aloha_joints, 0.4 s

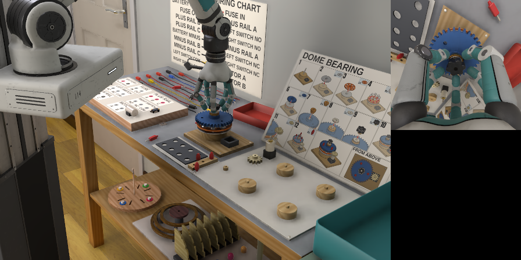R joints -56 45 100 0 35 30, 367 450 110, 0 0 -100, 90 43 0, 47, tips 0 -32 147, 30 -10 147, 19 25 146, -18 26 147, -30 -10 146. Torso joints 815. Base. Camera 686 -938 682, -24 87 -42, 96 27 0
[-0.970, 0.790, 1.741, 0.003, 0.610, 0.526, 0.30, 0.000, -0.032, 0.147, 0.030, -0.010, 0.147, 0.019, 0.025, 0.146, -0.018, 0.026, 0.147, -0.030, -0.010, 0.146, 0.815, 0.000, 0.000, 0.000]

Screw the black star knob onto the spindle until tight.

[-0.970, 0.787, 1.748, 0.003, 0.600, -0.324, 0.30, 0.000, -0.032, 0.147, 0.030, -0.010, 0.146, 0.019, 0.026, 0.147, -0.019, 0.026, 0.147, -0.030, -0.010, 0.146, 0.815, 0.000, 0.000, 0.000]
